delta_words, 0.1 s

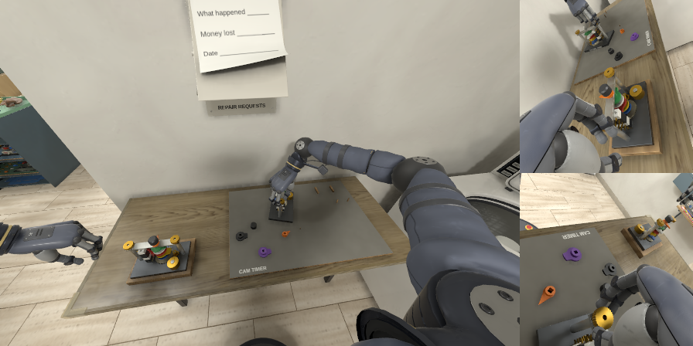R 86 523 449, 1 100 0, -80 1 -60, 20, tips 14 30 124, 24 65 125, 6 65 125, -10 40 59, -21 40 53. L -460 466 205, 6 100 3, -85 7 -53, 18, tips 15 -30 124, 24 -63 126, 6 -63 125, -10 -40 66, -21 -39 60. Base. Camera 1510, 0 65 76, 100 0 0

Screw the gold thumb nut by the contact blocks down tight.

R down 1 cw 25 close 15t503512497i499493498m500494498r500501498l500501498 L left 1 open 1t500500500i500500500m500499500r500500500l500500500 B500500500
